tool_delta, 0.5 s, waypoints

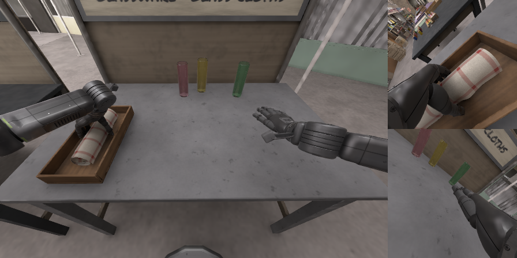R 268 395 367, 0 95 31, 0 -31 95, 29, tips 56 104 74, 26 143 97, 5 153 102, -17 145 98, -40 123 85. L -400 438 417, 0 100 0, 100 0 -10, 83, tips 15 2 125, 21 -96 125, 4 -95 125, -13 -93 122, -28 -95 107. Base. Head 0 36. Camera 471, 0 71 71, 100 0 0

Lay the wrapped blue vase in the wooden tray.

R500500500500500500499t500500500i500500500m500500500r500500499l500500500 L499504448500501501504t500502500i500499500m500498500r500494500l500497499 B500500500
